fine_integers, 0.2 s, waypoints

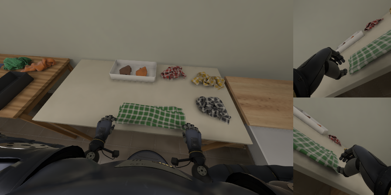R 322 -186 877, 57 2 -82, 82 3 57, 23, tips 15 28 124, 21 65 125, 4 66 125, -12 66 122, -27 69 109. L 309 242 877, 57 2 -82, -82 -2 -57, 22, tips 15 -28 124, 21 -66 125, 4 -66 125, -13 -66 122, -28 -68 109. Base. Head 8 55. Camera 121 10 1465, 57 8 -82, 14 -99 0
32226,-18626,87724,18472,19078,6016,2274,1482,2792,12438,2101,6518,12503,411,6614,12490,-1248,6613,12197,-2722,6854,10905,30920,24191,87688,-18962,18455,-5714,2239,1458,-2833,12424,2133,-6564,12487,412,-6581,12518,-1281,-6636,12155,-2776,-6837,10932,0,0,0,1386,9595

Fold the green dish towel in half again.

33217,-19589,90923,17055,21784,5244,3035,1478,2494,12438,2102,6999,12503,410,6977,12491,-1248,6994,12198,-2718,7215,10904,31337,25021,91640,-18050,19606,-6120,3080,1451,-2361,12424,2134,-6998,12486,411,-6886,12519,-1282,-6939,12157,-2776,-7034,10932,-1,0,10,1463,9595
